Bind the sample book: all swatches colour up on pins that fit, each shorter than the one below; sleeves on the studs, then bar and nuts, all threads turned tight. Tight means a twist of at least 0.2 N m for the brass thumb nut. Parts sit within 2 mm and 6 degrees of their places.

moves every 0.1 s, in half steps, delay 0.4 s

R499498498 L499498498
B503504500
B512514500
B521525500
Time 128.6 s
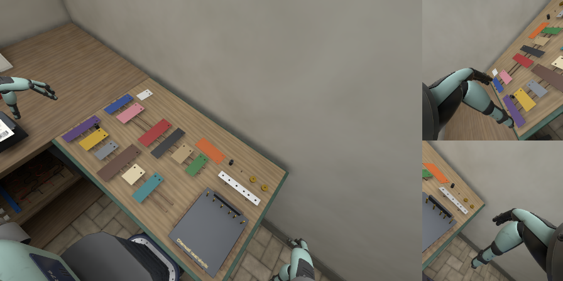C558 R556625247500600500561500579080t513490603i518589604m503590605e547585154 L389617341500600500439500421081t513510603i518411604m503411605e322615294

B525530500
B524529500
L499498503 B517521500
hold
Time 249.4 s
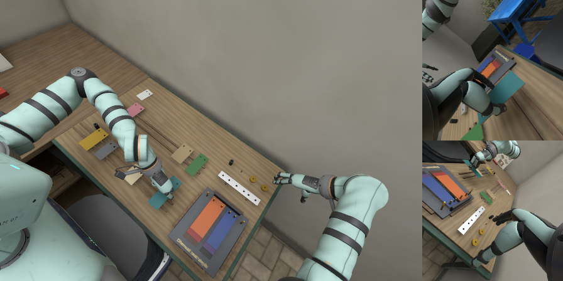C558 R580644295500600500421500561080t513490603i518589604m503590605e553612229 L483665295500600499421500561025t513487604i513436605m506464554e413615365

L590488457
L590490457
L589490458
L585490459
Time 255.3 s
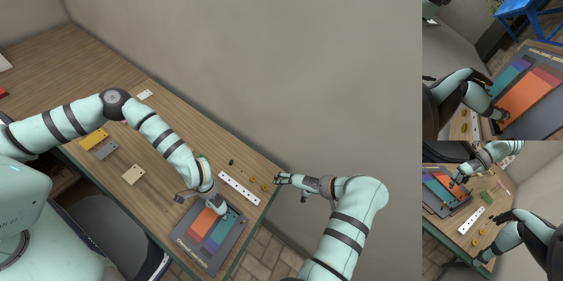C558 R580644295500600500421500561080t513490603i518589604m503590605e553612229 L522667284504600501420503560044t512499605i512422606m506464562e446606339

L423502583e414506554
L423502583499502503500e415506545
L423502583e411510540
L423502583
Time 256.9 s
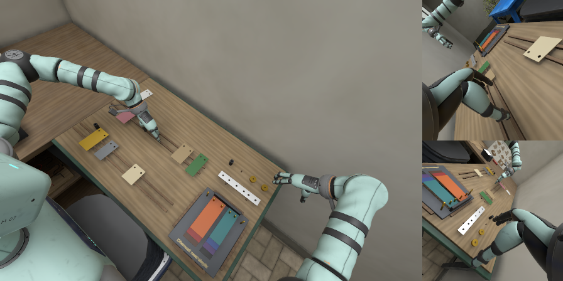C558 R580644295500600500421500561080t513490603i518589604m503590605e553612229 L458670357502600499421502561044t512499604i512422606m506464562e371608369

L429500580e480502493
L434502572e490504497
L444504559
L466514538
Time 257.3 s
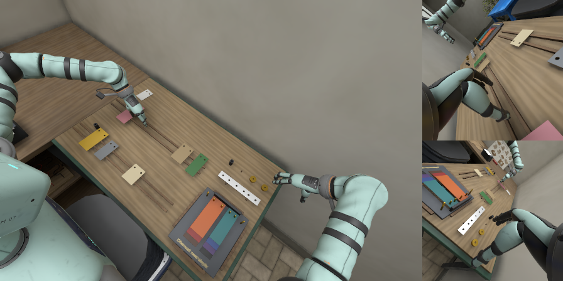C558 R580644295500600500421500561080t513490603i518589604m503590605e553612229 L442670375502600499421502561044t512499604i512422606m506464562e360608366

L485520517
L495512504
L497502499
hold
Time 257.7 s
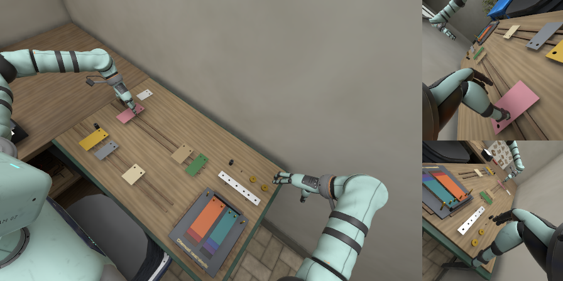C558 R580644295500600500421500561080t513490603i518589604m503590605e553612229 L429671390502600499421502561044t512499604i512422606m506464562e355608365

hold
hold
hold
hold
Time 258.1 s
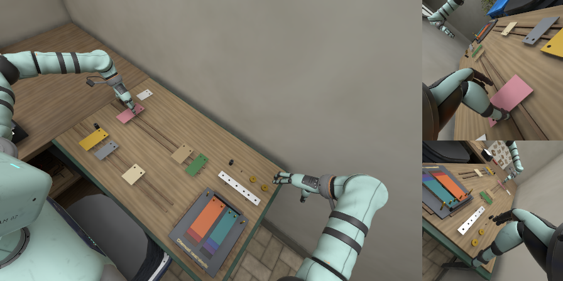C558 R580644295500600500421500561080t513490603i518589604m503590605e553612229 L427674392501600499421501561044t512499604i512422606m506464562e356610365

L501496497
L503496497
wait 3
L499508496
L499518496
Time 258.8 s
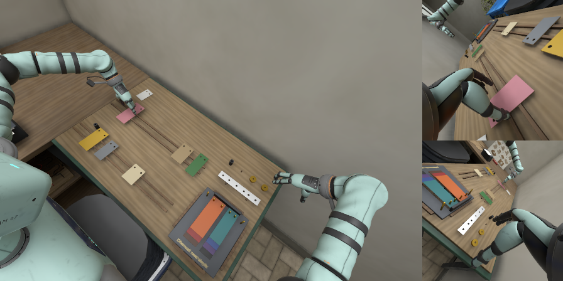C558 R580644295500600500421500561080t513490603i518589604m503590605e553612229 L428674391501600499421501561044t512499604i512422606m506464562e356610365

L499522496
L499520498
L499518498
L497516499
L497508499
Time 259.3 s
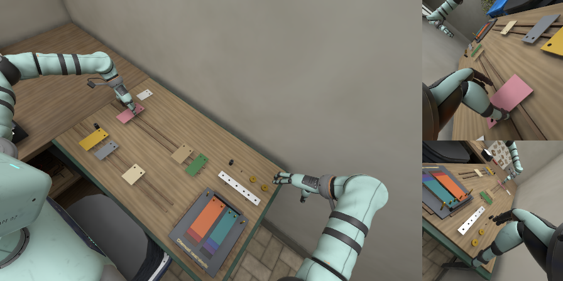C558 R580644295500600500421500561080t513490603i518589604m503590605e553612229 L428676391501600499421501561044t512499604i512422606m506464562e356611365

L499500498
hold
Lt500497500i500502500
Lt500492500i500507500
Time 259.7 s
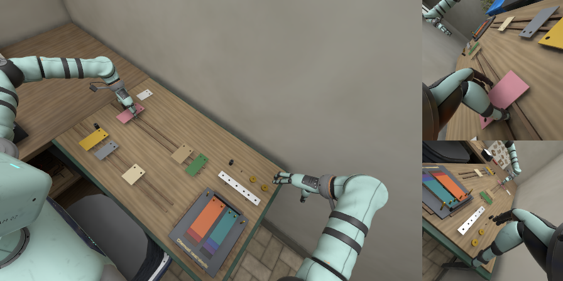C558 R580644295500600500421500561080t513490603i518589604m503590605e553612229 L428681391501600499421501562044t512499604i512422606m506464562e357614365

Lt500488500i500511500
Lt500489500i500511500
Lt500498500i500501500
Lt501493500i501507500m500500498
Lt501487499i501513499m500500497
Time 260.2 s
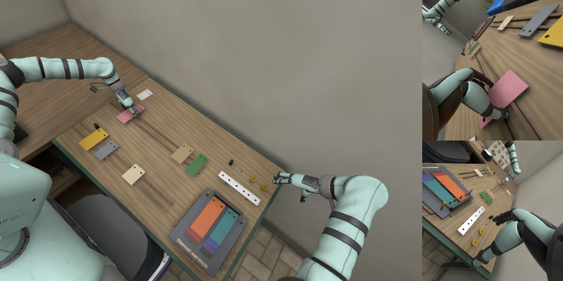C558 R580644295500600500421500561080t513490603i518589604m503590605e553612229 L428682391501600499421501561038t512495605i513426606m506464562e357614365

hold
L499490498t501485498i501516498m500500497
L499482498t501484498m500500497
L499468496
L501454493m500500497
L515442479
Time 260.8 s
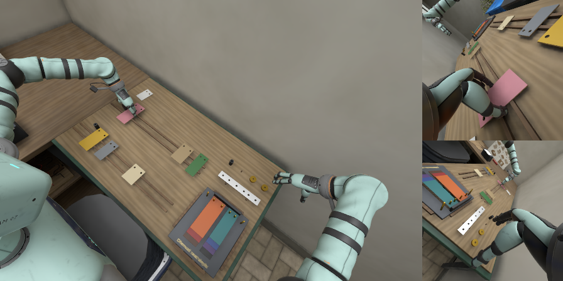C558 R580644295500600500421500561080t513490603i518589604m503590605e553612229 L428682391501600499421501561034t513492605i512429605m506464560e357614365

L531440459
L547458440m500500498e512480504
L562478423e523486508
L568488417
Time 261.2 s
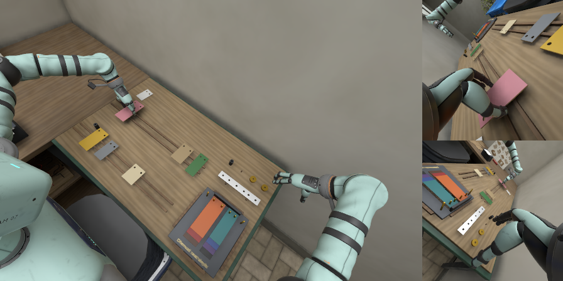C558 R580644295500600500421500561080t513490603i518589604m503590605e553612229 L428675391501600499421501561033t513492604i512429605m506463557e356611365

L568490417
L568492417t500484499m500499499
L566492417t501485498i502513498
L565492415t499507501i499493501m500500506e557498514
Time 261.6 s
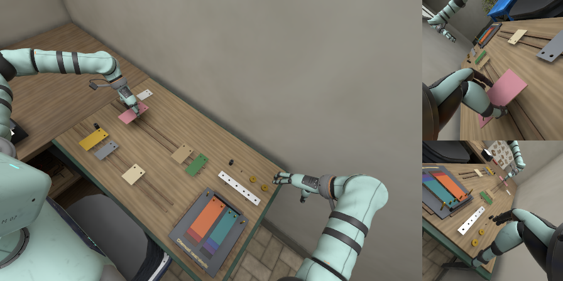C558 R580644295500600500421500561080t513490603i518589604m503590605e553612229 L438667379501600500421501561033t513492604i512429605m506463554e357606365

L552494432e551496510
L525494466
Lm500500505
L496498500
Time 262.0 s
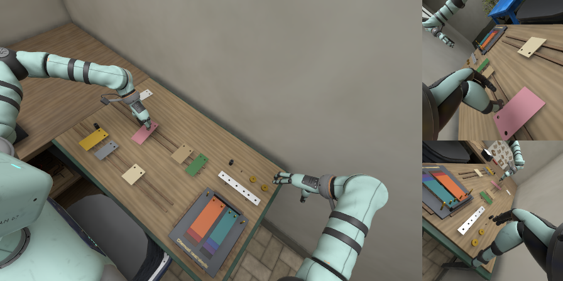C558 R580644295500600500421500561080t513490603i518589604m503590605e553612229 L454665361500600500421501561010t513477603i514445604m506463553e366606368

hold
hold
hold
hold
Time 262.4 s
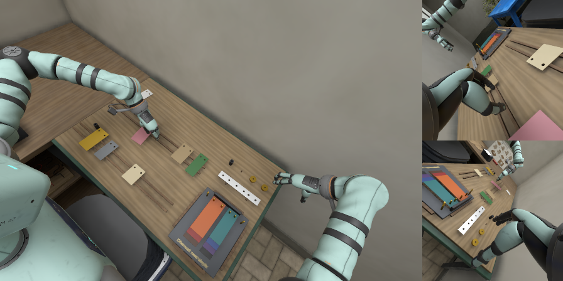C558 R580644295500600500421500561080t513490603i518589604m503590605e553612229 L461665352501600500421501561023t512485604i513436605m506463560e372605369

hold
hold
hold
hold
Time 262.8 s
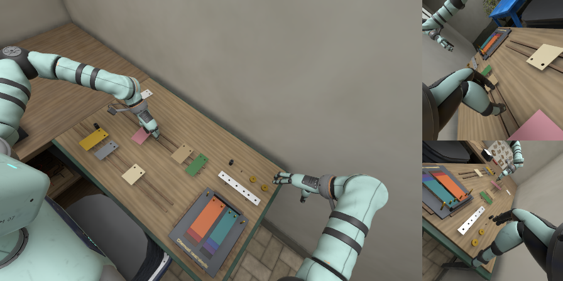C558 R580644295500600500421500561080t513490603i518589604m503590605e553612229 L461665352501600499421501561024t512486604i513436605m506463562e372605369

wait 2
L490504506502498499500t500501500i500498500
L479510517504496499500t500507500i500493500
L466518529507494495500t500512500i500487500
L459524536508492493500t500512500i500488500
L454528540509492494500
L456526539510492494500
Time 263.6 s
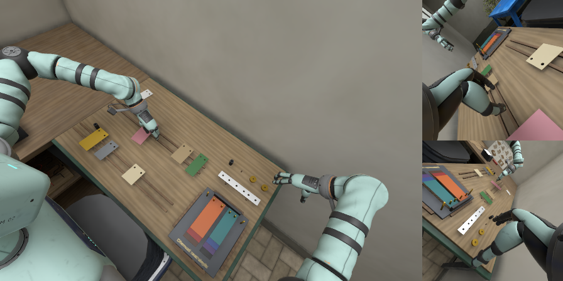C558 R580644295500600500421500561080t513490603i518589604m503590605e553612229 L460665353501600500421501561024t512486604i512436605m506463562e371606369

L467520531509494494500
L480512519506496498500
L489504509
hold
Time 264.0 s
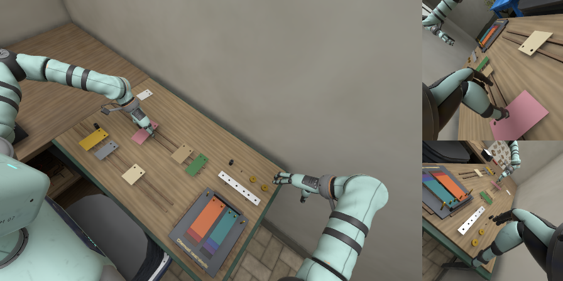C558 R580644295500600500421500561080t513490603i518589604m503590605e553612229 L452671360505600505418501557042t512498604i512423605m506463562e362607367

hold
hold
hold
L499508498499500498500
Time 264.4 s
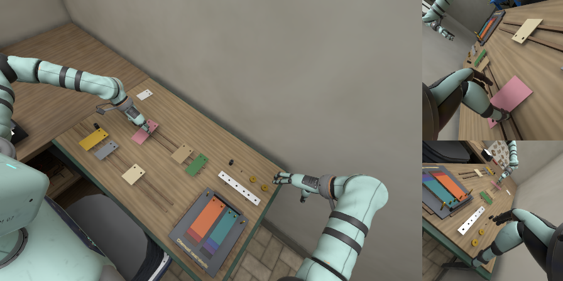C558 R580644295500600500421500561080t513490603i518589604m503590605e553612229 L447674366507599510416501554044t512499604i512422605m506463562e357608365

L501518497
L499522498499500498500
L499520498
L499518496
L499516496t500496500i500504500
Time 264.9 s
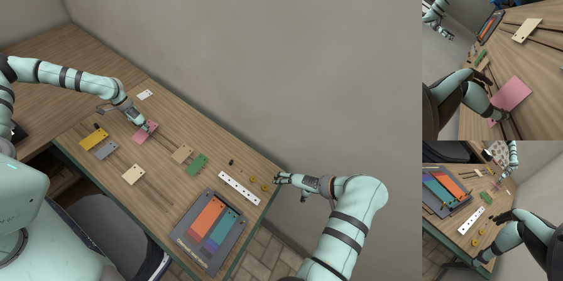C558 R580644295500600500421500561080t513490603i518589604m503590605e553612229 L447675366508599510416501554044t512499604i512422605m506463562e357609365

L497510499t500491500i500510500
Lt500487500i500513500
Lt501496500i501505500
L499496498t501491500i501508500m500500498
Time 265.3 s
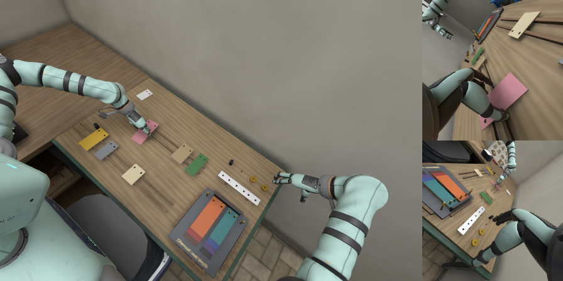C558 R580644295500600500421500561080t513490603i518589604m503590605e553612229 L447680365508599509416502554044t512499604i512422605m506463562e358612366

Lt501486499i501514499m500500497
Lt501484499i501515499
L499496498t501483499i501516499m500500497
L499490498m500500497
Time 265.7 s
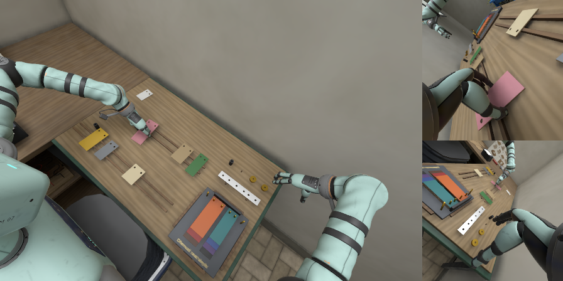C558 R580644295500600500421500561080t513490603i518589604m503590605e553612229 L447682365508599509416502554035t512494604i512429605m506463562e358613366

L497480499i501516498e500488500
L499466498i501517498m500500497e500480500
L504452494e504478500
L516442476498500501500e507476501
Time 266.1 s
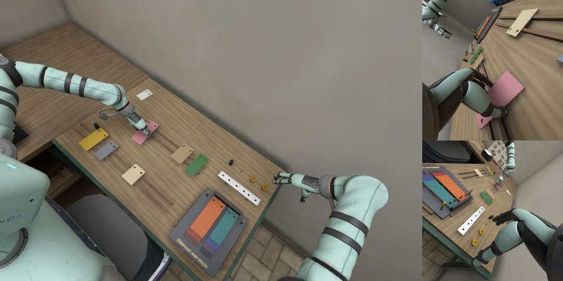C558 R580644295500600500421500561080t513490603i518589604m503590605e553612229 L447682365508599509416502554034t513493604i513429605m506463559e358612366

L532438457m500500498e526476507
L550456437498502501500e546484514
L564476423496504501500
L570486416496504501500t500483498m500499498
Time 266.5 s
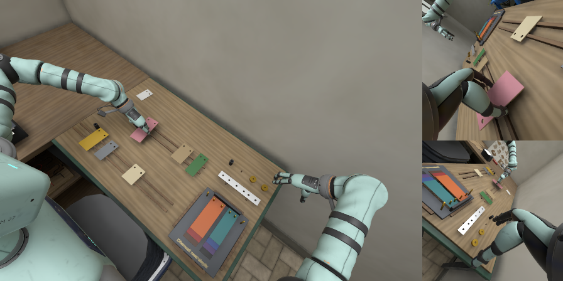C558 R580644295500600500421500561080t513490603i518589604m503590605e553612229 L448675365508599509416502554034t513493605i512430605m506463556e358608365

L570490416
L569490414498502501500
L567490415496504501500
L567490415
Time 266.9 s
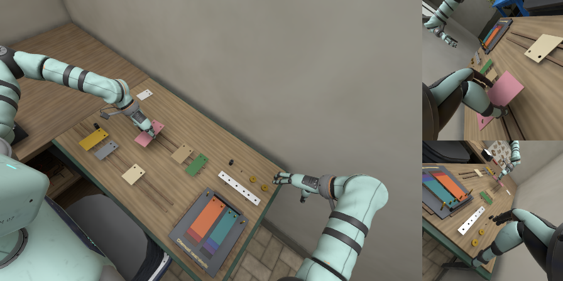C558 R580644295500600500421500561080t513490603i518589604m503590605e553612229 L459666352507599507416502555034t513493605i512430605m506463554e367604368

L569490414498502501500e602492487
L570490416496502501500e602494480
L570490416496502500500e601496472
L567490415497502499500e598500465
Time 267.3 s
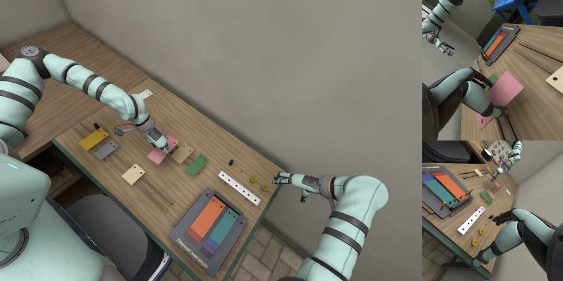C558 R580644295500600500421500561080t513490603i518589604m503590605e553612229 L474665334505600505418501557034t512493605i512430605m506462553e387604370

L568488417498502501500e593502458
L568490417496502501500e590504451
L567490415496504500500e587504443
L568488417
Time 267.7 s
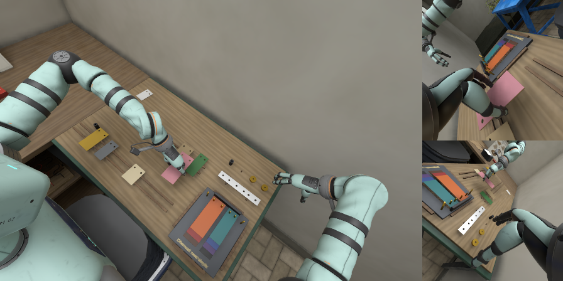C558 R580644295500600500421500561080t513490603i518589604m503590605e553612229 L490663315504600503419501558034t512493605i512430605m506462552e410602366

L567490419497502499500
L558500429497502499500
L543512446497502499500
L521524472
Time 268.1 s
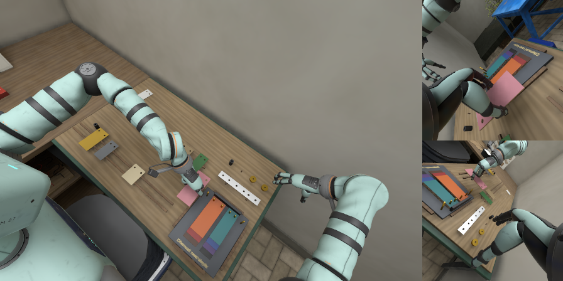C558 R580644295500600500421500561080t513490603i518589604m503590605e553612229 L505662296502600501420501560034t512493605i512430605m506462552e430602355

L504532494
L499534503
L496528501
L497516499
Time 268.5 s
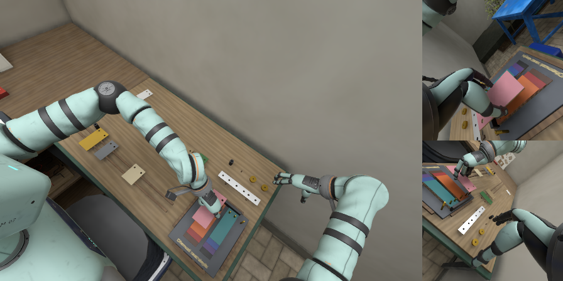C558 R580644295500600500421500561080t513490603i518589604m503590605e553612229 L518663281500600500421501561034t512493605i512430605m506462552e444604341

hold
hold
hold
hold
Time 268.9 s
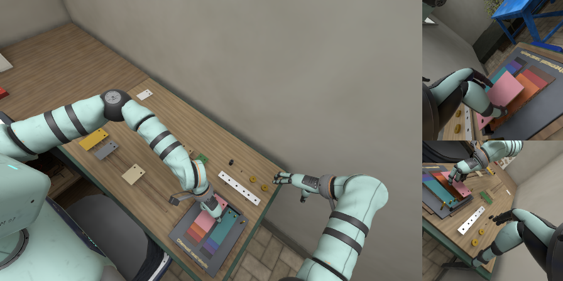C558 R580644295500600500421500561080t513490603i518589604m503590605e553612229 L519670280501600499421501561034t512493605i512430605m506462552e445609340

hold
Lt499484498i502516498
hold
hold
hold
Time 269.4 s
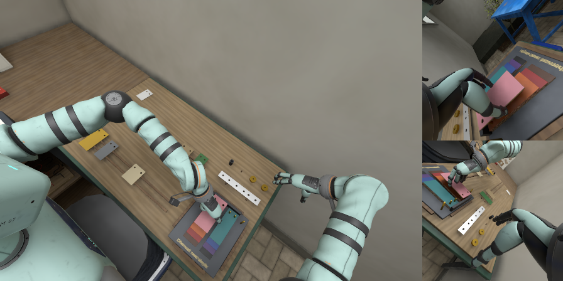C558 R580644295500600500421500561080t513490603i518589604m503590605e553612229 L520671280501600499421502561034t512493605i512430605m506462552e445610340

L496496500
L494496500t502483498
hold
hold
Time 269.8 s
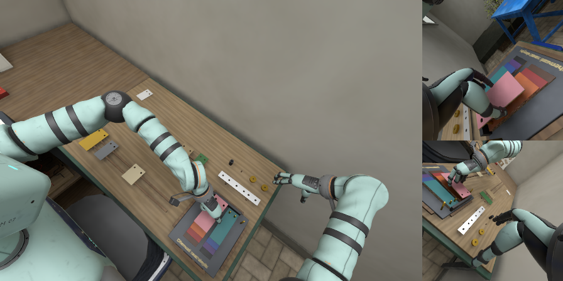C558 R580644295500600500421500561080t513490603i518589604m503590605e553612229 L520671280501600499421502561034t510493604i513430605m506462552e445610340

hold
L496500500504494499500
L495504498506490498500t503483499
L495502498
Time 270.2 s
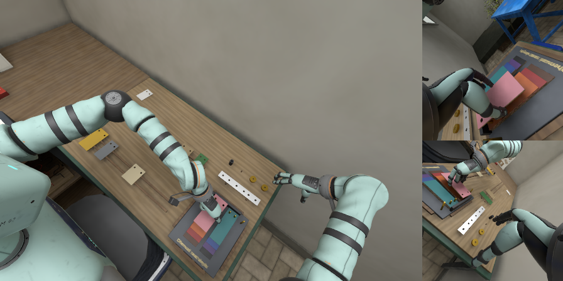C558 R580644295500600500421500561080t513490603i518589604m503590605e553612229 L519671280501600499421502561034t511493604i513430605m506462552e445610340

L496502500
L496504500
L496504500
L497504499
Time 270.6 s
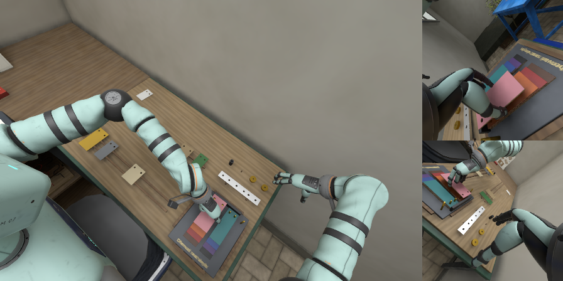C558 R580644295500600500421500561080t513490603i518589604m503590605e553612229 L519672280502600502418501558034t512493604i513430605m506462552e446609340

L497504499
hold
hold
hold
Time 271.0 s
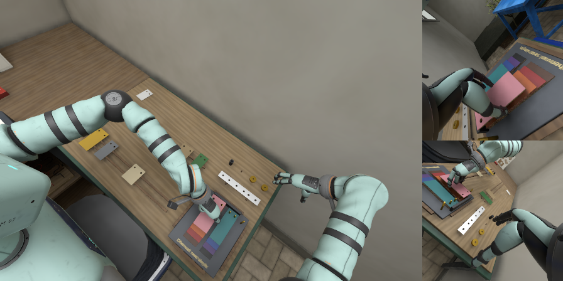C558 R580644295500600500421500561080t513490603i518589604m503590605e553612229 L519673280502600502418501558034t512493605i513430605m506462552e446609340

hold
hold
L498496501
L500496500
L502498499
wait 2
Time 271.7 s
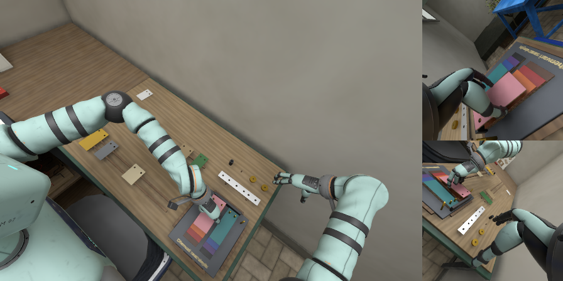C558 R580644295500600500421500561080t513490603i518589604m503590605e553612229 L519674280502600502418501558034t512493605i513430605m506462552e446610340

hold
hold
hold
hold
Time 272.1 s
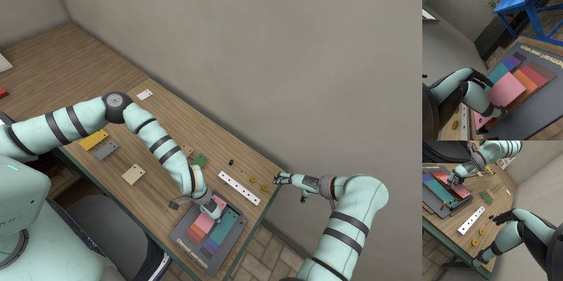C558 R580644295500600500421500561080t513490603i518589604m503590605e553612229 L520674280502600502418501558034t513493605i513430605m506462552e446610339

hold
hold
hold
hold
L497496499
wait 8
L497492499
L497486499
L496484500
L496484500
hold
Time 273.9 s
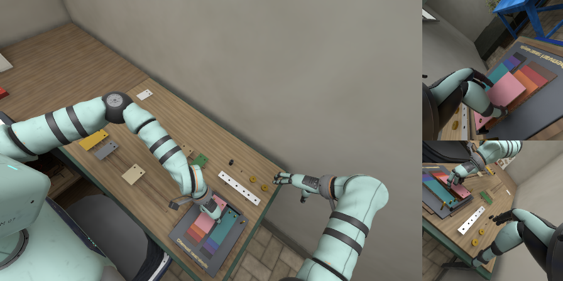C558 R580644295500600500421500561080t513490603i518589604m503590605e553612229 L520674280502600502418501558034t513493605i513430605m506462552e446610339

L498494501
hold
hold
hold
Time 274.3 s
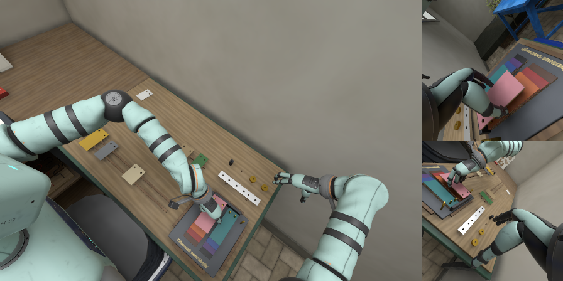C558 R580644295500600500421500561080t513490603i518589604m503590605e553612229 L520671280502600502418501558034t513493605i513430605m506462552e446608339

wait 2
L493500499503504497500
L491502499505508496500
L494502500
L496502500502502499500
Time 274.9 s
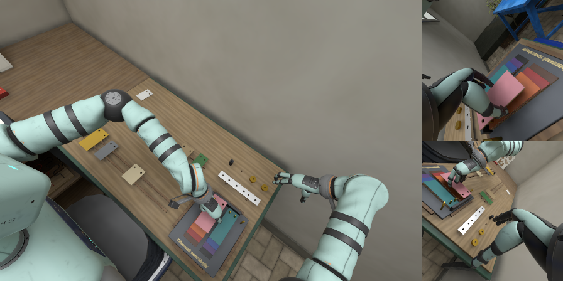C558 R580644295500600500421500561080t513490603i518589604m503590605e553612229 L520671280502600502418501558034t513493605i513430605m506462552e446608339

L497504499
L497504499e503502497
L496504500e503502497
L496504500e503504497
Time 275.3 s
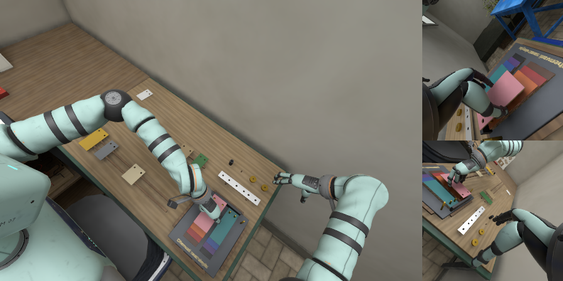C558 R580644295500600500421500561080t513490603i518589604m503590605e553612229 L519672280504600504420501561034t513493605i513430605m506462552e446609340

hold
hold
hold
hold
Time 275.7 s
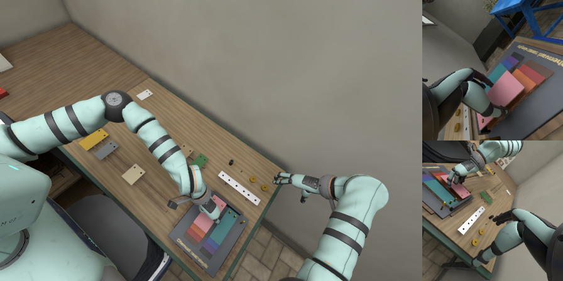C558 R580644295500600500421500561080t513490603i518589604m503590605e553612229 L519674280504600504421501561034t513493605i513430605m506462552e446609339

hold
L498508501496500501500
L498518501495500504500t500487499i501512499
L497512499t500496500i500504500
Lt500501500i500499500
Lt500501500i500499500
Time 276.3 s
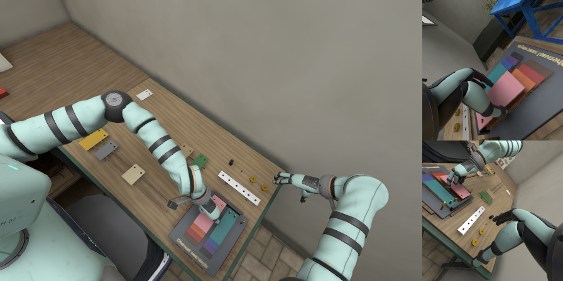C558 R580644295500600500421500561080t513490603i518589604m503590605e553612229 L519674280504600504421501561034t513493605i513430605m506462552e446609339

Lt500502500i500498500
Lt500502500i500498500
Lt500504500i500497500
Lt500502500i500497500m500500501
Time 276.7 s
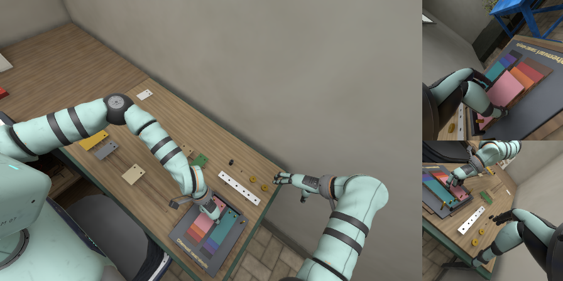C558 R580644295500600500421500561080t513490603i518589604m503590605e553612229 L519677280502600502421500561036t513494605i513429605m506462552e446612339

Lt500501500m500501505
hold
Lm500500505
Lm500500504
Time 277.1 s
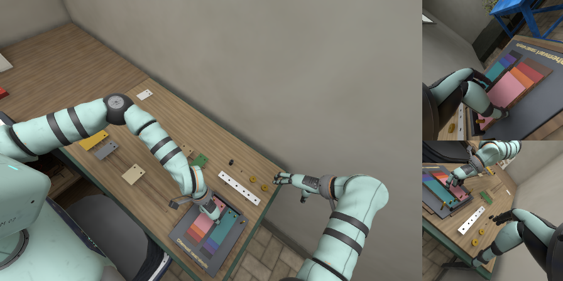C558 R580644295500600500421500561080t513490603i518589604m503590605e553612229 L519677280502600502421500561041t513497605i513426605m506462552e446612339

hold
hold
L496484500
L496468501
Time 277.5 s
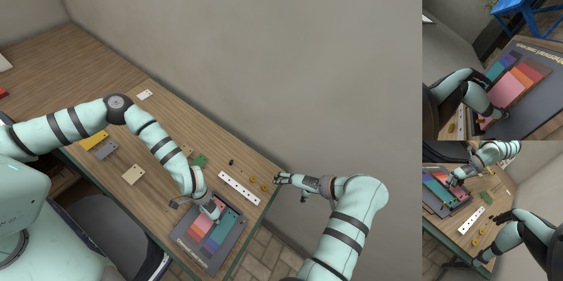C558 R580644295500600500421500561080t513490603i518589604m503590605e553612229 L519677280502600502421500561041t513498605i513425605m506463558e446612339

L494458507m500500501
L490456519498500501500m500500502
L485470549
L479488577t500498500i500503500
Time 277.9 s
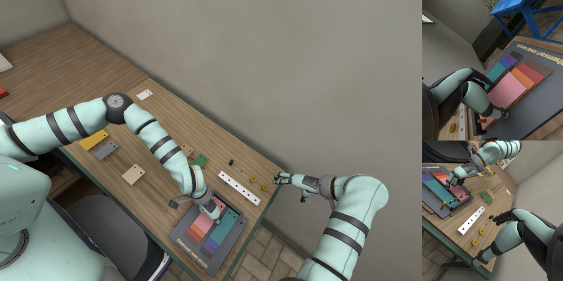C558 R580644295500600500421500561080t513490603i518589604m503590605e553612229 L519675280502600502421500561041t513498605i513424605m506463560e446611339

L475500592498500501500t500499500
L474504595t500494500i500508500m500500499
L473504593t500497500i500502500m500500501
L473504593498502501500t500495500i500505500m499500500
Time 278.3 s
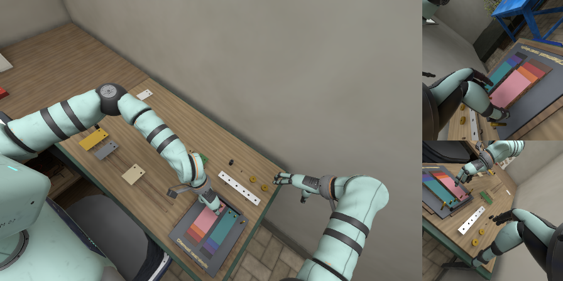C558 R580644295500600500421500561080t513490603i518589604m503590605e553612229 L517668288502600502421501561041t513498605i513424605m506463562e442607344

L475504592t500499500i500498500m500500501
L475504588
L478504574t500501500
L484508556
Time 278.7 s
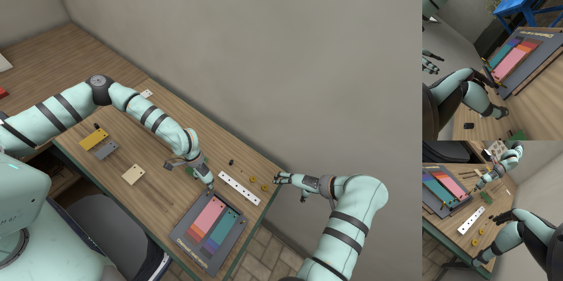C558 R580644295500600500421500561080t513490603i518589604m503590605e553612229 L512669309502600500421501561034t513494605i513430605m506463562e431611355

L490514534
L493518516
L497510503
L497502499
